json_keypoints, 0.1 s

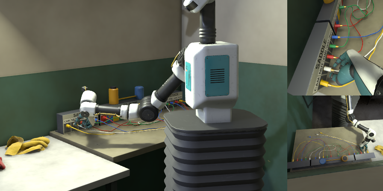R 530 -579 869, 67 -37 -64, -72 -50 -47, 10, tips 15 29 124, 15 64 125, 6 44 74, -9 41 66, -21 39 59. Base. Camera 455 1512 1442, -13 -97 -20, -99 13 -1
{"arm": {"points": [449.4, -534.5, 945.7, 541.0, -571.9, 876.2, 519.5, -586.9, 862.2], "thumb": [15.0, 29.1, 123.9], "index": [15.3, 63.8, 125.1], "middle": [6.3, 43.9, 74.2], "ring": [-9.5, 40.8, 65.7], "little": [-20.9, 39.0, 59.1]}, "base": [0.0, 0.0, 0.000]}

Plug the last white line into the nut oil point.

{"arm": {"points": [449.0, -534.4, 946.0, 541.6, -571.0, 877.1, 518.3, -587.2, 861.9], "thumb": [15.0, 27.8, 123.7], "index": [15.0, 65.5, 125.1], "middle": [6.3, 43.8, 73.7], "ring": [-9.5, 40.8, 65.3], "little": [-20.6, 39.1, 59.1]}}
